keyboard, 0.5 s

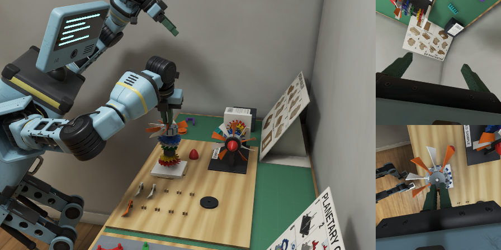R -60 490 1184, 8 94 34, 98 -2 -18, 8. L -51 236 1483, 70 71 8, -11 0 99, 110. Base. Camera 1503, 1 39 92, 100 -2 0

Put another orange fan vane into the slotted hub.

R> f9 e1 x8
